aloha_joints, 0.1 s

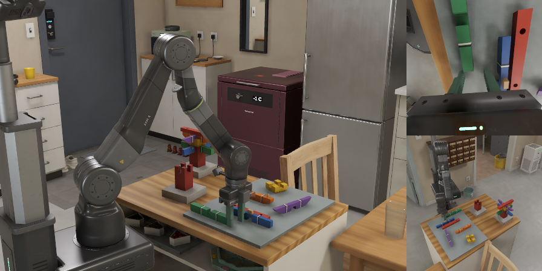R joints 13 42 102 0 36 69, 457 -156 29, 0 0 -100, 99 15 0, 42. Torso joints 460. Base. Camera -535 -1278 770, 58 76 -29, 79 -61 -1
[0.221, 0.730, 1.783, 0.002, 0.627, 1.200, 0.38, 0.460, 0.000, 0.000, 0.000]

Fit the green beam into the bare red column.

[0.220, 0.718, 1.784, 0.002, 0.640, 1.196, 0.38, 0.460, 0.000, 0.000, 0.000]
